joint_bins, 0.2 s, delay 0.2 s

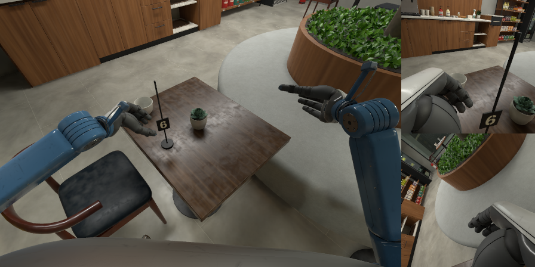R joints 13 30 0 130 24 -75 117, 741 -297 1019, 70 66 -26, 53 -73 -42, 136, tips 21 -15 175, 30 148 177, 6 149 178, -18 150 173, -40 147 146. L joints 12 55 -22 136 25 -68 96, 644 238 900, 34 -54 -77, -87 -50 -3, 59, tips 21 -26 177, 30 -106 178, 5 -107 178, -18 -108 172, -39 -111 155. Torso joints 317. Camera 135 5 1429, 67 4 -74, 7 -100 0

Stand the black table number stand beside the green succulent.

128 128 128 128 128 128 128 255 128 128 128 128 128 128 128 128 128 128 128 128 128 128 128 114 147 147 133 142 137 133 130 128 128 128 128 128 128 128 128 128 128 128 128 128 128 128 127
